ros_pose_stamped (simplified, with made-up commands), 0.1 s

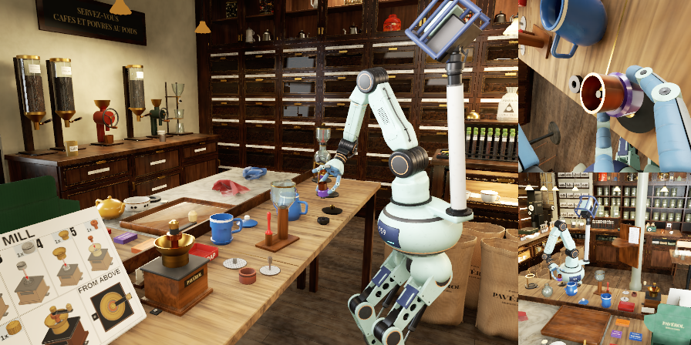R 235 -237 117, 65 30 -70, -63 -30 -72, 104, tips 0 -105 132, 34 17 153, -33 17 153. Base. Camera 990 1306 536, -27 -94 -20, -96 28 0
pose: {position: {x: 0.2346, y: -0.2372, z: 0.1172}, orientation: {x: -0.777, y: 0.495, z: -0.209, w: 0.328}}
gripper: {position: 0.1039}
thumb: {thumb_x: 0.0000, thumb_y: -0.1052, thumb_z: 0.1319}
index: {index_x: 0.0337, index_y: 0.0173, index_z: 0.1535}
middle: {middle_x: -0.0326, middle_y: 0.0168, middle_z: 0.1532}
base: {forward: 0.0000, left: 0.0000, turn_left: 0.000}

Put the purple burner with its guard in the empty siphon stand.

pose: {position: {x: 0.2271, y: -0.2444, z: 0.1162}, orientation: {x: -0.773, y: 0.501, z: -0.211, w: 0.326}}
gripper: {position: 0.0884}
index: {index_x: 0.0221, index_y: 0.0143, index_z: 0.1521}
middle: {middle_x: -0.0201, middle_y: 0.0137, middle_z: 0.1511}
base: {forward: 0.0000, left: -0.0001, turn_left: 0.000}
